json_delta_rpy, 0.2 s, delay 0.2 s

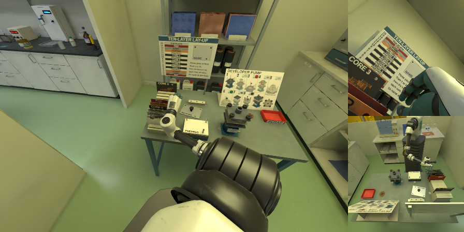R 434 -577 197, 33 -80 -50, 24 -43 87, 7, tips 15 36 125, 21 58 126, 4 58 125, -12 58 122, -28 61 110. Base. Head -52 46. Camera 41 -69 706, 43 -54 -72, -78 -62 0

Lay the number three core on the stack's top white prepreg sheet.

{"arm": {"position": {"x": 36.8, "y": -22.2, "z": 15.7}, "rotation": {"roll": 5.0, "pitch": 1.8, "yaw": 0.1}}}
